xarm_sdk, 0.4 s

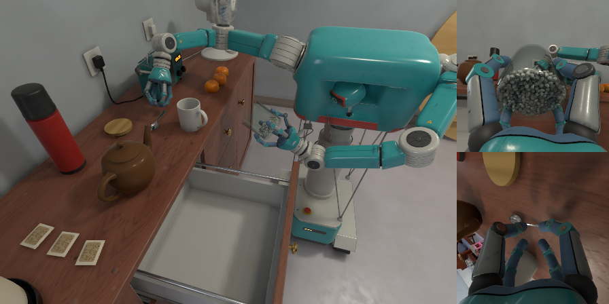R 307 -700 280, 56 0 -83, -65 61 -45, 29, tips 0 -21 123, 21 0 123, 0 21 123, -21 0 123. L 326 -292 275, 0 -86 52, -66 39 65, 81, tips 0 47 123, 50 0 123, 0 -48 123, -46 0 123. Camera 1022 -207 770, -71 -22 -67, -28 96 -2
right.set_servo_cartesian([307.5, -699.6, 280.5, -151.4, 20.0, -122.5])
right.set_gripper_position(197)
right.move_thumb(0.0, -21.3, 123.2)
right.move_index(21.5, 0.0, 122.9)
right.move_middle(0.0, 21.4, 122.9)
right.move_ring(-21.4, 0.0, 123.1)
left.set_servo_cartesian([326.2, -291.6, 274.8, 51.3, -34.1, 24.3])
left.set_gripper_position(549)
left.move_thumb(0.0, 46.9, 122.9)
left.move_index(50.2, 0.0, 122.9)
left.move_middle(0.0, -48.0, 122.8)
left.move_ring(-45.8, 0.0, 122.8)

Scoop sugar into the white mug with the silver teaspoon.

right.set_servo_cartesian([308.0, -698.7, 277.6, -151.4, 20.0, -122.5])
right.move_thumb(0.0, -20.8, 122.8)
right.move_index(21.0, 0.0, 122.9)
right.move_middle(0.0, 20.9, 122.9)
right.move_ring(-21.5, 0.0, 123.0)
left.set_servo_cartesian([326.2, -291.4, 275.0, 51.3, -34.1, 24.3])
left.set_gripper_position(449)
left.move_thumb(0.0, 19.9, 117.0)
left.move_index(9.9, 0.0, 112.4)
left.move_middle(0.0, -7.6, 111.1)
left.move_ring(-6.5, 0.0, 110.1)
